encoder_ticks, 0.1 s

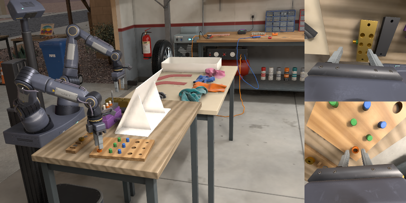R joints 26 43 29 75 -42 70 -40, 554 -318 51, 0 0 -100, 79 -61 0, 35. L joints -12 4 -32 113 -20 58 -12, 347 359 112, 0 0 -100, -3 -100 0, 74. Torso joints 509. Base. Camera 1300 -1497 723, -34 88 -33, 94 34 -6
2341,2532,2373,2903,1572,2846,1589,35,1907,2093,1681,3330,1825,2711,1914,74,509,0,0,2048

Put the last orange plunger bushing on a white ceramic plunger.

2345,2541,2367,2913,1567,2826,1593,35,1907,2093,1681,3330,1825,2711,1914,74,509,0,0,2048
